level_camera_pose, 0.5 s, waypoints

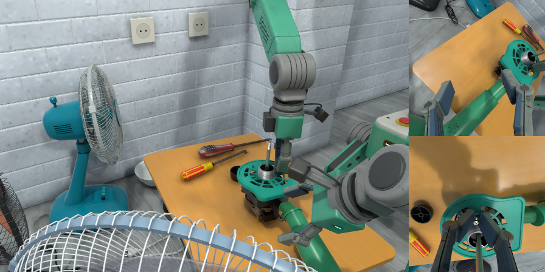R 172 424 666, 0 100 -1, 2 -1 -100, 8. L 140 387 451, -44 70 56, 22 -52 82, 70. Base. Camera 788, 0 46 89, 100 0 0
R543606416500600499502499400008 L535597363456570556522448582070 B500500500

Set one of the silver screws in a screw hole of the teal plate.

R543605416500600499495499400000
